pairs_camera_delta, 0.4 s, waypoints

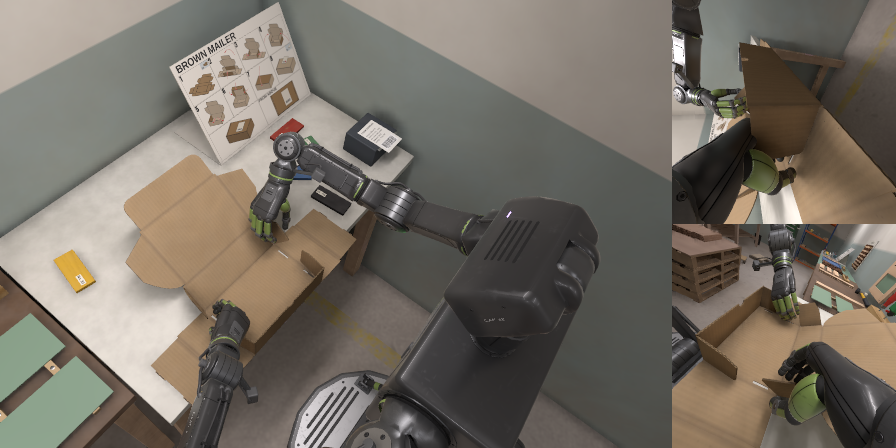R -146 19 1187, 8 67 74, -61 62 -49, 34, tips 15 23 124, 21 71 125, 4 71 125, -12 71 121, -28 73 109. L -271 234 1086, -64 5 77, -57 63 -52, 16, tips 15 -31 124, 21 -62 125, 4 -62 126, -12 -63 122, -27 -65 109. Base. Camera 1883, 13 -54 -83

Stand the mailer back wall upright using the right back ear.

R: position x=-12 y=-10 z=+3 rotation rx=-1.0 ry=+0.8 rz=-0.9 grip=+1 thumb thumb_x=+0 thumb_y=-1 thumb_z=+0 index index_x=+1 index_y=+1 index_z=+0 middle middle_x=+0 middle_y=+0 middle_z=+0 ring ring_x=+0 ring_y=-1 ring_z=+1 little little_x=+0 little_y=+1 little_z=+0 | L: position x=-1 y=+5 z=+4 rotation rx=-0.5 ry=-0.2 rz=+0.1 grip=+2 thumb thumb_x=+0 thumb_y=+0 thumb_z=+0 index index_x=+0 index_y=-6 index_z=+2 middle middle_x=+0 middle_y=+0 middle_z=+0 ring ring_x=+0 ring_y=+0 ring_z=+0 little little_x=+0 little_y=-1 little_z=+0
